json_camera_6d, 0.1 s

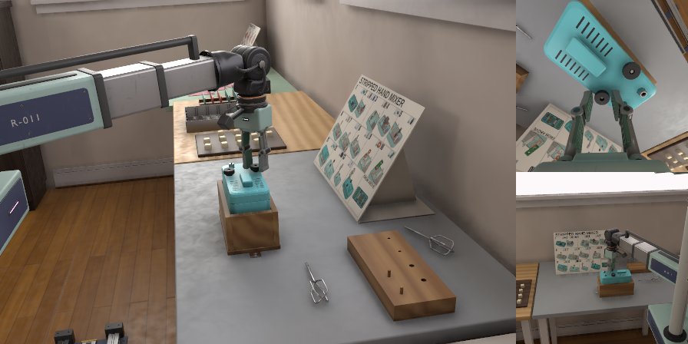R -5 -21 1180, 6 93 36, -82 -16 55, 31. Base. Camera 562, -5 -93 -36
{"arm": {"position": [-0.005, -0.021, 1.180], "rotation": [-0.573, 0.324, -0.753, -0.818, -0.163, 0.552], "gripper": 0.031}, "base": [0.000, 0.000, 0.000]}

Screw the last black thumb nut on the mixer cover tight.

{"arm": {"position": [-0.005, -0.020, 1.180], "rotation": [-0.476, 0.341, -0.810, -0.877, -0.125, 0.463], "gripper": 0.031}, "base": [0.000, 0.000, 0.000]}
